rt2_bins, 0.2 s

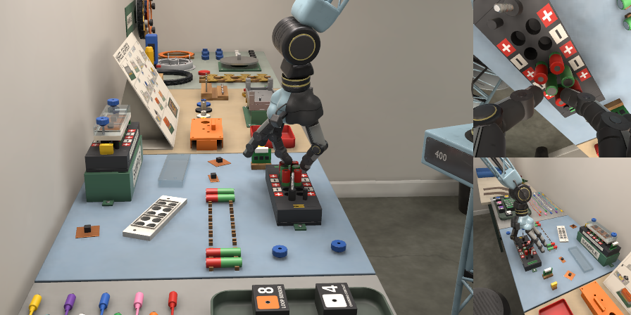R 432 -230 91, -12 -14 -98, 54 -84 5, 22, tips 0 -24 176, 30 110 169, 0 21 178, -30 110 168. Camera 1043 862 558, -37 -86 -35, -92 39 0

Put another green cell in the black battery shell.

0 131 127 138 128 127 131 219 128 128 128 128 133 124 128 128 128 128 134 124
